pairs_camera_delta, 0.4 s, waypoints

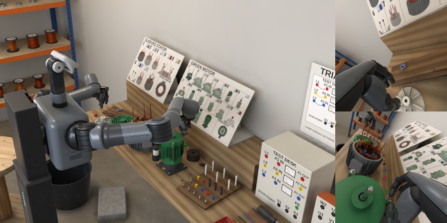R 78 106 2119, 0 88 47, -13 -47 87, 5, tips 17 31 108, 25 61 109, 6 44 75, -13 40 66. L -386 -46 2524, 0 88 48, -22 46 -86, 36, tips 17 -20 123, 26 -73 125, 6 -73 125, -13 -40 67. Base. Camera 1292, 0 -88 -48

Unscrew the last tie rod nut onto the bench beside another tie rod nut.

R: position x=+1 y=+1 z=-1 rotation rx=+0.1 ry=+28.5 rz=+15.5 grip=-1 thumb thumb_x=+0 thumb_y=+0 thumb_z=+0 index index_x=-1 index_y=+0 index_z=+1 middle middle_x=+0 middle_y=+0 middle_z=-1 ring ring_x=+0 ring_y=+0 ring_z=+0 | L: position x=+0 y=+0 z=+0 rotation rx=+0.0 ry=+0.0 rz=+0.1 grip=-1 thumb thumb_x=+0 thumb_y=+0 thumb_z=+0 index index_x=+0 index_y=+1 index_z=+0 middle middle_x=+0 middle_y=+0 middle_z=+0 ring ring_x=+0 ring_y=+0 ring_z=+0 | base forward=+0 left=+0 turn_left=+0.0
